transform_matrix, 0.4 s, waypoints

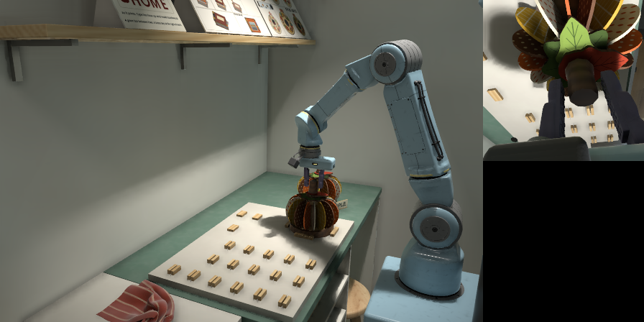R 437 -127 173, 0 0 -100, -100 -1 0, 34. Base. Camera 47 1084 581, 45 -86 -26, -89 -46 0
matrix: 0.010 -1.000 0.000 0.437 -1.000 -0.010 -0.003 -0.127 0.003 0.000 -1.000 0.173; gripper: 0.034
base: 0.000 0.000 0.000

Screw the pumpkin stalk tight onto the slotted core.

matrix: 0.759 -0.651 -0.006 0.432 -0.651 -0.759 0.000 -0.115 -0.004 0.004 -1.000 0.173
